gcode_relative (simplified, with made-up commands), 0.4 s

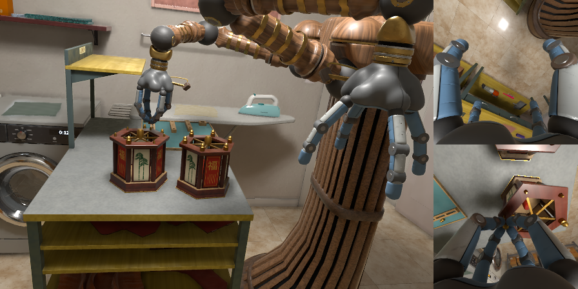R 690 60 217, 11 -2 -99, 82 57 8, 11, tips 0 -15 177, 15 0 177, 0 15 177, -15 0 177. L 202 656 340, 0 0 -100, 0 -100 0, 195, tips 0 110 179, 110 0 179, 0 -110 179, -110 0 179. Base. Camera 512 1218 544, -6 -94 -33, -99 2 10

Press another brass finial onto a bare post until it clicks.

T1 G91 G1 X-0.3 Y-1.4 Z-0.5 A0.0 B0.0 C0.0 S0.0
